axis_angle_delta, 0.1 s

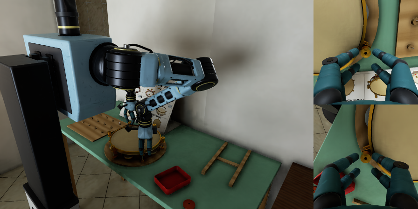R 306 -64 79, 0 0 -100, 76 65 0, 25, tips 18 -21 131, 19 20 131, -19 20 131, -19 -20 131. L 460 207 81, 0 0 -100, 11 99 0, 25, tips 18 21 131, 19 -21 131, -19 -20 131, -19 20 131. Base. Camera -268 -658 651, 68 62 -38, 67 -74 0

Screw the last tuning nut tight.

right position: 0.4 0.3 0.1; rotation: 0.01 0.01 1.00 11.4; gripper: 2.5; index: 0.0 0.0 0.0; middle: 0.0 0.0 0.0; ring: 0.0 0.0 0.0
left position: 0.1 0.4 0.0; rotation: 0.00 0.01 1.00 11.5; gripper: 2.5; index: 0.0 0.0 0.0; middle: 0.0 0.0 0.0; ring: 0.0 0.0 0.0
base: 0.0 0.0 0.0
